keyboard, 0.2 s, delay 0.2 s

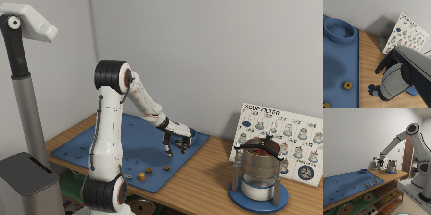R 34 906 1439, 0 100 1, 88 -1 47, 24, tips 22 34 176, 22 97 178, 9 62 105, -14 57 93, -30 56 85. Base. Camera 1036, -2 42 91, 100 4 0

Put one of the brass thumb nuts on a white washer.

> a13 f18 w8 e1
